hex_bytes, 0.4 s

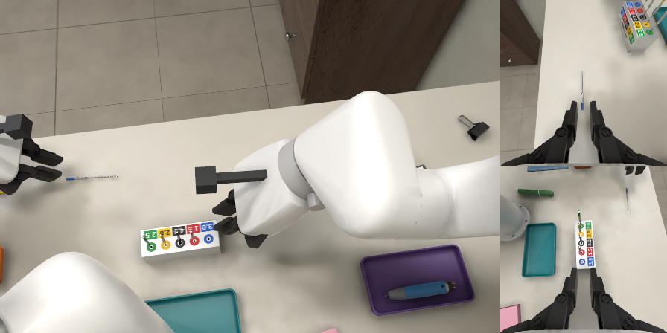R -24 643 222, -58 81 -9, -10 3 99, 18. L -326 703 326, 67 74 4, 6 0 -100, 18. Camera 768, 0 91 42, 100 0 0

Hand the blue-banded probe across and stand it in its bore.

7A47DF7206B95FBA1FCC37847F78178077FB801CC3
